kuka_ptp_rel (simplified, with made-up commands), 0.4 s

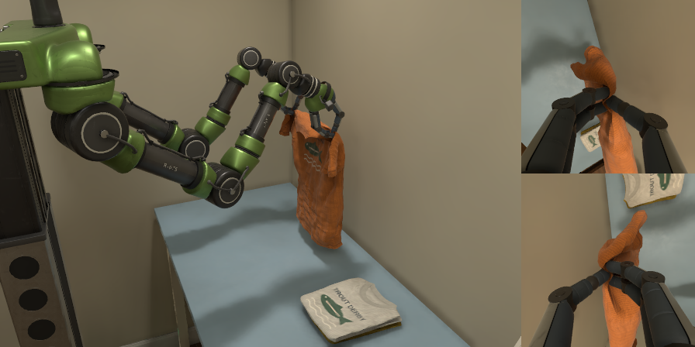R joints -21 47 95 -19 -83 -166, 740 -33 1269, 37 0 -93, -93 3 -37, 0, tips 0 -6 142, 12 6 144, -12 6 144. L joints 6 45 101 18 -87 160, 742 247 1268, 37 0 -93, 87 -35 35, 0, tips 0 6 142, 12 -6 145, -12 -7 145. Torso joints 688. Base. Camera 101 -1162 1693, 31 86 -39, 93 -36 -3

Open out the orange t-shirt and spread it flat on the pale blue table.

R: PTP_REL {A1 0.09, A2 -0.06, A3 0.13, A4 0.08, A5 -0.05, A6 -0.08}
L: PTP_REL {A1 -0.15, A2 -0.04, A3 0.29, A4 -0.13, A5 -0.22, A6 0.16}
